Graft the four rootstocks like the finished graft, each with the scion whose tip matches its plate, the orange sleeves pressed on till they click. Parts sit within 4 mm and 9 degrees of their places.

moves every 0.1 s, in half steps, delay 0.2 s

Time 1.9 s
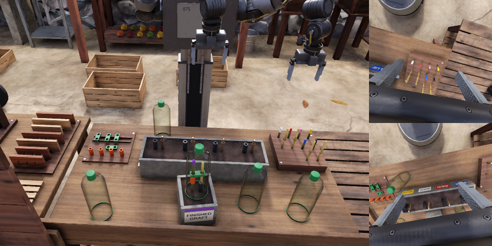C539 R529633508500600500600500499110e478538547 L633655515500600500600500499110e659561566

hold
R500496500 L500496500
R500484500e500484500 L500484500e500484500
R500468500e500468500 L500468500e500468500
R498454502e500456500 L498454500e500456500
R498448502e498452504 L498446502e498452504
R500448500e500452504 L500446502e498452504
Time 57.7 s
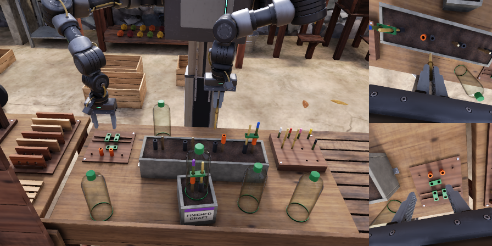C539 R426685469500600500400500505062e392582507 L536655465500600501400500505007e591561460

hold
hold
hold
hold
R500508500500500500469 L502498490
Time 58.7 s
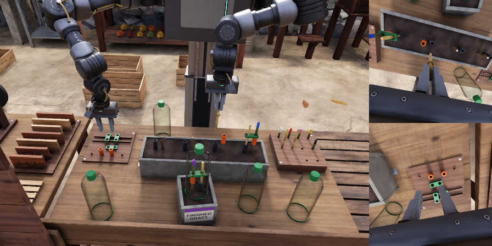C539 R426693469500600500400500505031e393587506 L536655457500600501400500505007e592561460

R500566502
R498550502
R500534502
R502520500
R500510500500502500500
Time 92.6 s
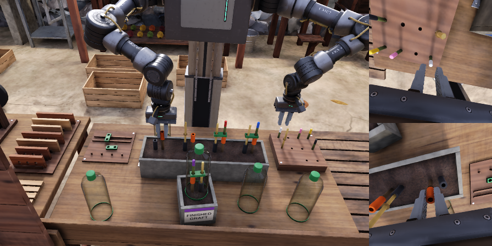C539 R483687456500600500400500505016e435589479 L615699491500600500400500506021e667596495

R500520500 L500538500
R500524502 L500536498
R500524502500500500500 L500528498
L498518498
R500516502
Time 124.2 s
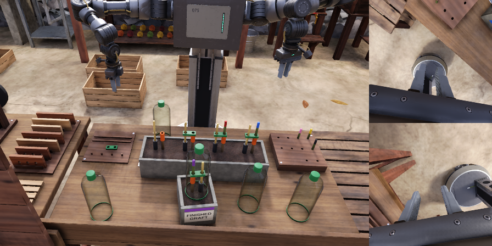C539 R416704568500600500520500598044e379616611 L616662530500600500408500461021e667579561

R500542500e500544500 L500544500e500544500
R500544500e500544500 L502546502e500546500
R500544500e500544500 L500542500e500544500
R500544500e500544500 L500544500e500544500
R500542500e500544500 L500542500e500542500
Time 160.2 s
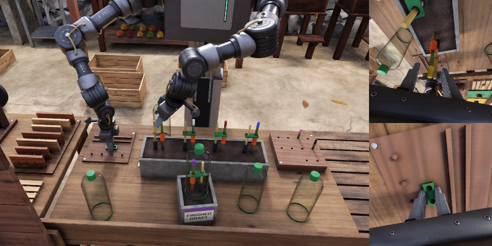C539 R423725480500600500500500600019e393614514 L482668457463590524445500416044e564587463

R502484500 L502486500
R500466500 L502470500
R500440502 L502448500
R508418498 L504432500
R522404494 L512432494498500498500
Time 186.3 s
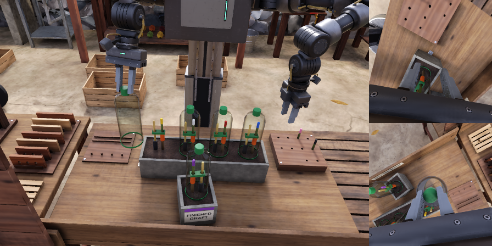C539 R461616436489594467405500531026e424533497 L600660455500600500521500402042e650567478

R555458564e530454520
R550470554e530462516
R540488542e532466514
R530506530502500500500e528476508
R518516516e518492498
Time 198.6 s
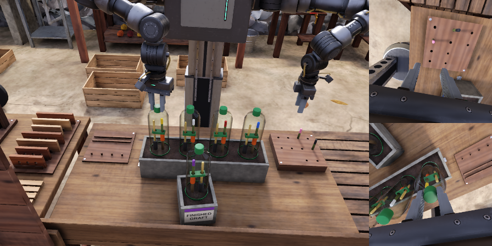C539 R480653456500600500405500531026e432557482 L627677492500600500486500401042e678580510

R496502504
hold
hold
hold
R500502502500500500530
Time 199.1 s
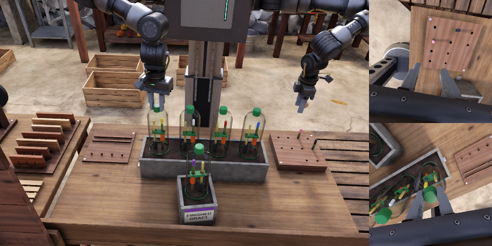C539 R480653456500600500405500531026e431557482 L627677492500600500486500401042e678580510

hold
hold
hold
hold
hold
R500494500
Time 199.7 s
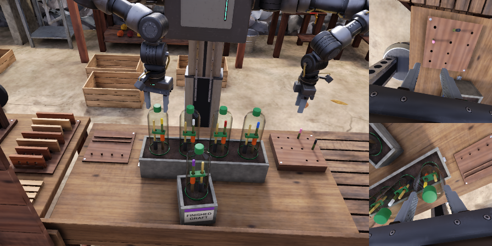C539 R480653457500600500405500531056e431558482 L627677492500600500486500401042e678580510

R500484500
R498466500
R496446500
R486434498
R468432498
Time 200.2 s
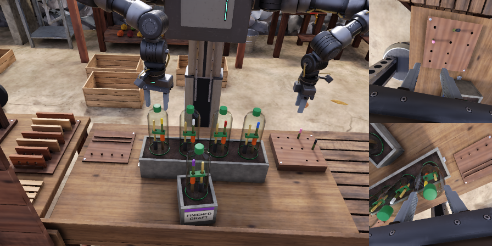C539 R479648456500600500405500531056e430553484 L627677492500600500486500401042e678580510

R444436496
R422440491e452456544
R410452489e456450550
R408466489e458462546
R420482491500500500500e462486534
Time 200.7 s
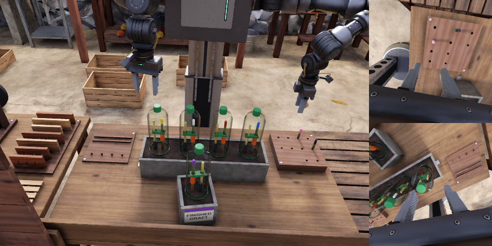C539 R466631455500600500405500531056e420542494 L627677492500600500486500401042e678580510

R436498491e468500522
R456510494500500500500
R474514496
R490512498
R498506500
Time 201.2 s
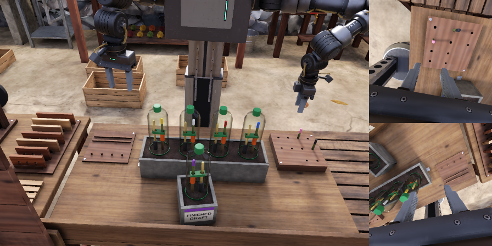C539 R449629453501600500405501531056e412541499 L627677492500600500486500401042e678580510

hold
hold
hold
hold
hold
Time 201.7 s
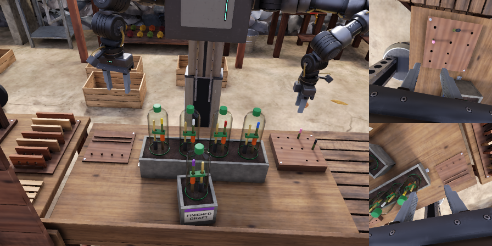C539 R449630452500600500405500531056e412541499 L627677492500600500486500401042e678580510

hold
hold
hold
hold
hold
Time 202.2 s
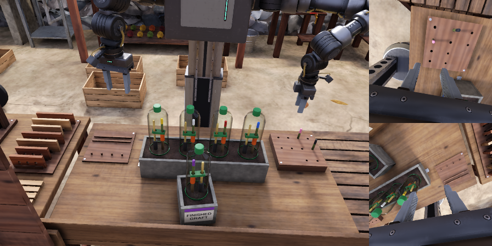C539 R449630452500600500405500531056e412541499 L627677492500600500486500401042e678580510

hold
hold
hold
hold
hold
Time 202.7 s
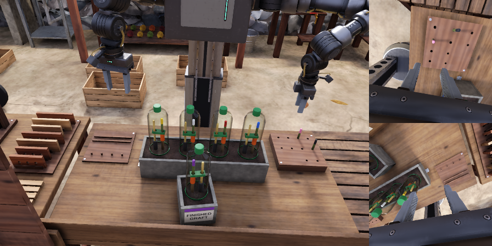C539 R449630452500600500405500531056e412541499 L627677492500600500486500401042e678580510

done
